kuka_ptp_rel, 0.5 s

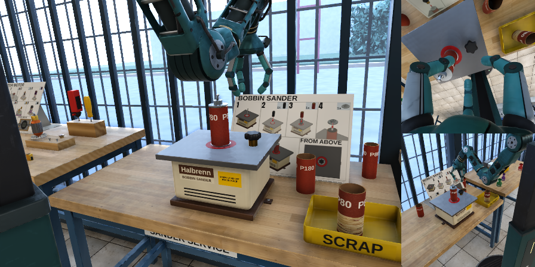R joints -11 26 100 28 -96 144, 525 137 1053, 0 0 -100, -53 -85 0, 60, tips 0 -39 152, 33 19 152, -33 19 152. Torso joints 812. Base. Camera -119 -387 1168, 64 72 -27, 73 -68 -8

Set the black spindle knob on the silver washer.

PTP_REL {A1 1.33, A2 -4.04, A3 -11.17, A4 0.83, A5 12.80, A6 -8.27}
GRIP(59.7)
